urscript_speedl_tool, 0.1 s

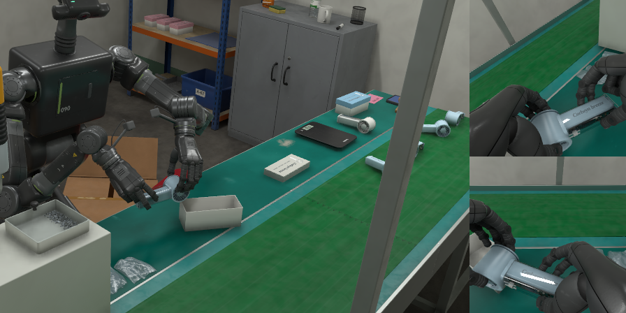R -163 853 1461, 44 82 36, 57 6 -82, 33, tips 11 22 124, 28 69 125, 0 70 125, -10 43 56, -22 42 51. L -92 827 1510, -26 95 -15, -52 -1 85, 49, tips 13 -15 124, 19 -79 125, 4 -79 126, -12 -79 122, -28 -74 109. Camera 965, 4 43 90, 100 -10 0

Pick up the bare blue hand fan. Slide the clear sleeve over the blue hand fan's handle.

speedl(in_tool([0.000, 0.000, 0.000, 0.00, 0.00, 0.00]), a=5) # right
rq_move(207) # right
set_thumb([-0.028, -0.116, 0.095]) # right
set_index([0.013, 0.066, 0.036]) # right
set_middle([-0.006, 0.063, 0.039]) # right
set_ring([0.000, 0.000, 0.000]) # right
set_little([0.000, 0.000, 0.000]) # right
speedl(in_tool([0.000, 0.000, 0.000, 0.00, 0.00, 0.00]), a=5) # left
rq_move(164) # left
set_thumb([-0.011, 0.009, 0.006]) # left
set_index([0.000, 0.000, 0.000]) # left
set_middle([0.000, 0.000, 0.000]) # left
set_ring([0.000, 0.000, 0.000]) # left
set_little([0.000, 0.000, 0.000]) # left
